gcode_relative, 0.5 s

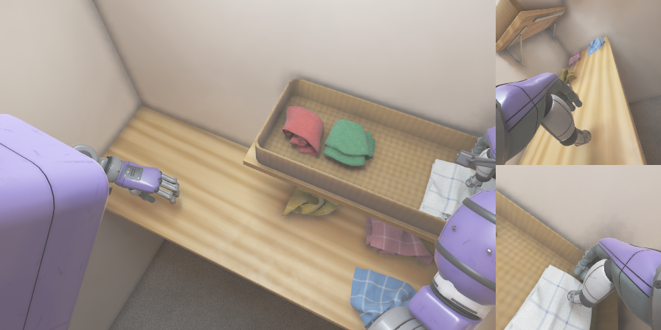R 622 -407 1159, 1 -1 -100, 100 0 1, 29, tips 14 25 124, 21 69 125, 4 69 125, -13 70 122. L 417 201 883, 8 -22 -97, -34 91 -24, 46, tips 15 -17 124, 21 -77 125, 4 -78 125, -13 -78 122. Base. Camera 183 -213 1748, 42 26 -87, 44 -90 -5

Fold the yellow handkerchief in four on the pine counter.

T1 G91 G1 X-20.4 Y16.0 Z51.0 A-0.1 B-8.3 C0.0 S32.7
T1 M100 (thumb) 0.9 -0.2 0.0
T1 M100 (middle) 0.0 1.5 0.0
T1 M100 (ring) 0.0 1.2 0.0
T2 G91 G1 X0.0 Y0.0 Z0.0 A0.0 B0.0 C0.0 S46.3
